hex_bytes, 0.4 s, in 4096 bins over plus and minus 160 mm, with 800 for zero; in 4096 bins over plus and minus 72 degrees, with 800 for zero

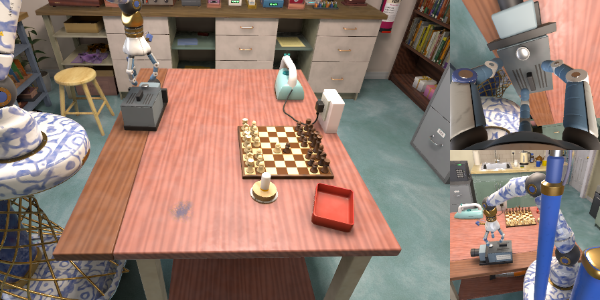R -297 474 1047, -1 100 0, 67 1 -74, 70, tips 0 -49 147, 35 20 147, -35 20 147. Base. Camera 637, 1 61 79, 100 -2 0

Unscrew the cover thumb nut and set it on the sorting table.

8D072B8C47FF806B1BACE8008CD8017D77E47F482E7E67F4800800800
